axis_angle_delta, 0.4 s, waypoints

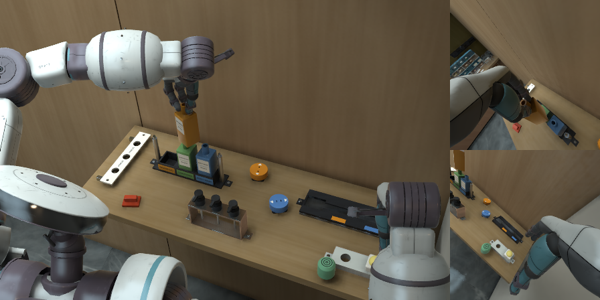R 358 -645 281, 1 0 -100, 100 0 1, 119, tips 21 -14 152, 30 130 154, 6 130 155. L 720 -107 284, 1 0 -100, -59 -80 0, 10, tips 21 -42 153, 33 -72 155, 9 -73 154. Camera -487 -535 1301, 70 19 -68, 20 -98 -7

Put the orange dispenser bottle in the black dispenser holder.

right position: 0.0 0.0 0.0; thumb: 0.0 0.0 0.0; index: 0.0 0.0 0.0
left position: 3.0 7.7 -1.2; rotation: 0.02 0.01 1.00 24.7; gripper: 0.0; thumb: 0.1 -1.4 -0.4; index: -0.1 0.6 -0.2; middle: 0.0 0.6 -0.3
